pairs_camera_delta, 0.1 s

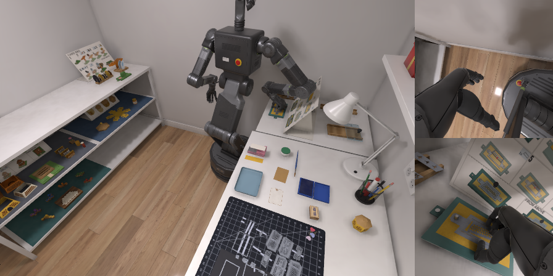R 567 -229 1606, 10 67 74, 90 26 -36, 22, tips 17 22 106, 17 73 107, 6 43 75, -10 40 66, -22 40 59. L 65 -352 1912, 22 96 18, 35 10 -93, 96, tips 15 12 123, 21 -106 124, 4 -106 125, -13 -107 122, -28 -104 102. Base. Camera 1710, -6 -74 -67

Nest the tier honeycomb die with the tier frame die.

R: position x=+0 y=-6 z=-5 grip=-1 thumb thumb_x=+0 thumb_y=+2 thumb_z=-1 index index_x=+0 index_y=-1 index_z=+0 middle middle_x=+0 middle_y=+0 middle_z=-1 ring ring_x=+0 ring_y=+0 ring_z=-1 little little_x=+1 little_y=-1 little_z=+0 | L: position x=+0 y=+0 z=+0 | base forward=+0 left=+0 turn_left=+0.0
